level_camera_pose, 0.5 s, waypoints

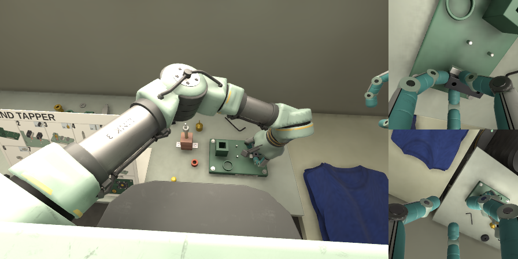R 405 298 242, 0 100 0, -100 0 5, 45, tips 0 -31 147, 26 15 146, -26 15 146. L 218 589 286, -7 99 14, -81 -14 57, 18, tips 0 18 146, 14 -7 145, -16 -8 146. Base. Head 3 56. Camera 648, 0 83 56, 100 0 0
R601574311500600500400500505045t500500500i500500500m500500500 L555647322493599514419486557018t500500500i500500500m500500500 B500500500 E500500

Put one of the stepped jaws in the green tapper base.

L554649322493599514419486557003t498482491i486508492m521517485
